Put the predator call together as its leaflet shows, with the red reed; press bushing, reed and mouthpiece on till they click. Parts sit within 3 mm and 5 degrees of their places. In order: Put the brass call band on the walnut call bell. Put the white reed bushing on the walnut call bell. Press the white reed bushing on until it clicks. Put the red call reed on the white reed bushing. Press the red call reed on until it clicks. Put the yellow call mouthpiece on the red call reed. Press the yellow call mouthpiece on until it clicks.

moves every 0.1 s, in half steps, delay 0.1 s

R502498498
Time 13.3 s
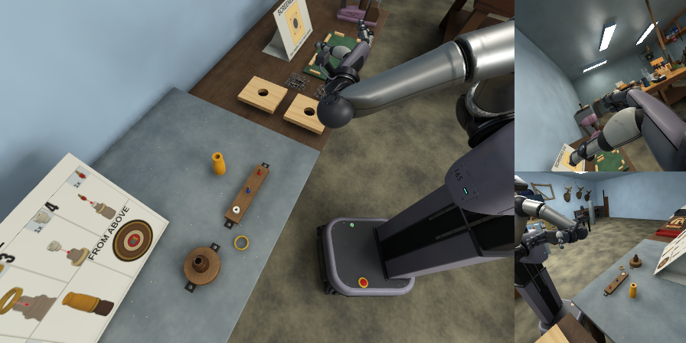C560 R553579384470507595590469531081t513490603i518589604m503590605r489590602e610552340

Re497498512
Re495496524
Re493494529
hold
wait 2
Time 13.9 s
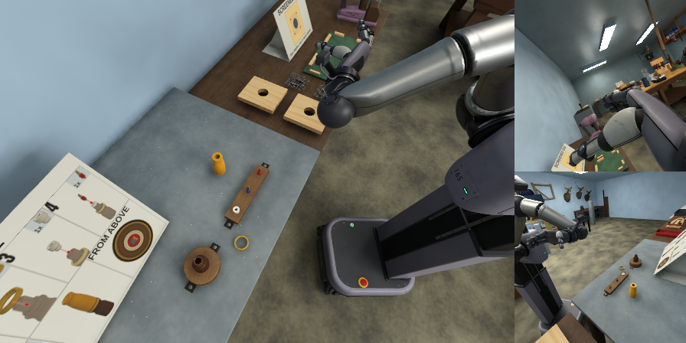C560 R553578384470507595590469531081t513490603i518589604m503590605r489590602e609551343

hold
hold
B501502499
B502507497
B504514494
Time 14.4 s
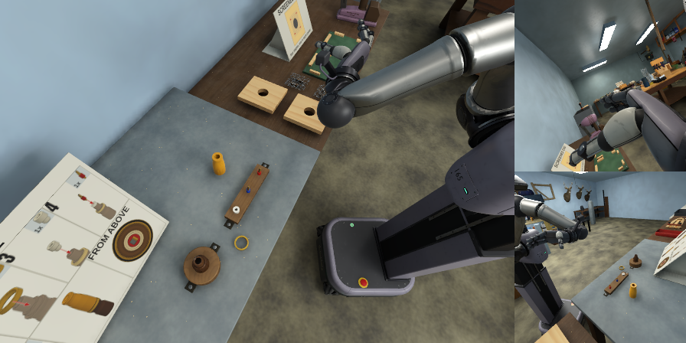C560 R553578384470507595590469531081t513490603i518589604m503590605r489590602e609551344

B506520492
B509526489
B511532487
B513538485
B514544482
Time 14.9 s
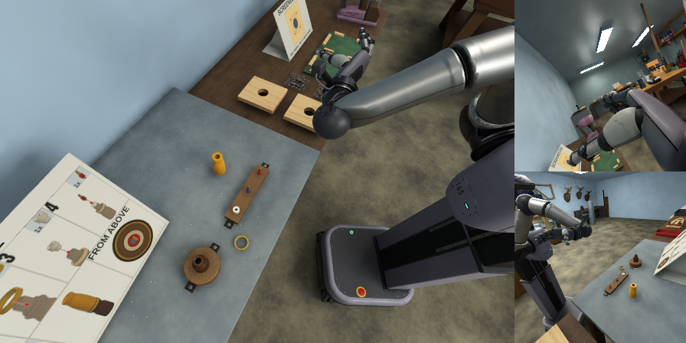C560 R551578375473507596591469527081t513490603i518589604m503590605r489590602e606551335

B516548480
B517553478
B519557477
B521561475
B522564473
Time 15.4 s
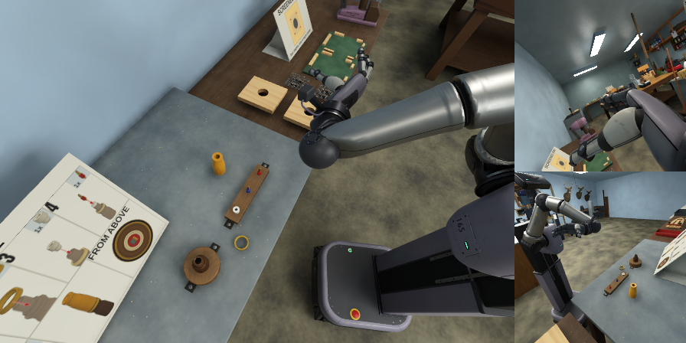C560 R547578360480507598593469521081t513490603i518589604m503590605r489590602e599551314

B523567472
B524569471
B524571471
B525572470
B525573470
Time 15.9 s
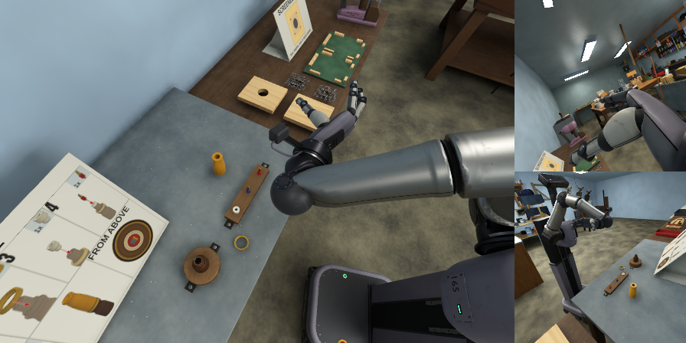C560 R538578334491507599594469511081t513490603i518589604m503590605r489590602e586551286

B525573470
B525573470
B525572470
B524570471
B523568472
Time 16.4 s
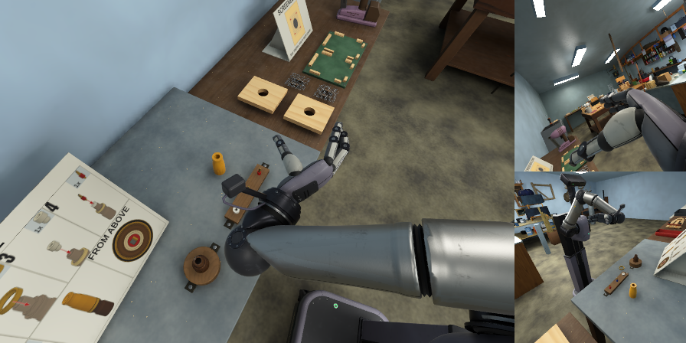C560 R527578311502507600595469500081t513490603i518589604m503590605r489590602e569551258

B522565473
B521562474
B520558476
B519555477
B517550479
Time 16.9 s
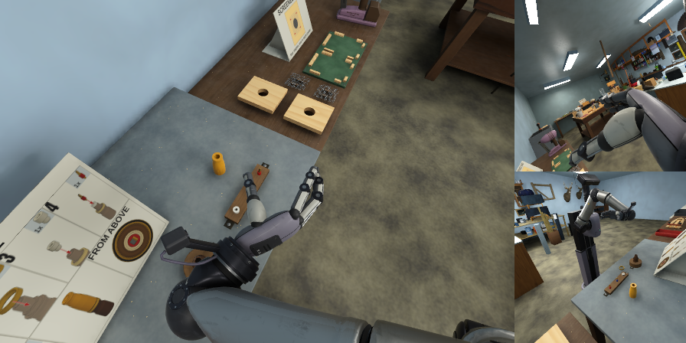C560 R516578293510507599595469492081t513490603i518589604m503590605r489590602e552551234

B515545481
B513540484
B511535486
B509529488
B507523490
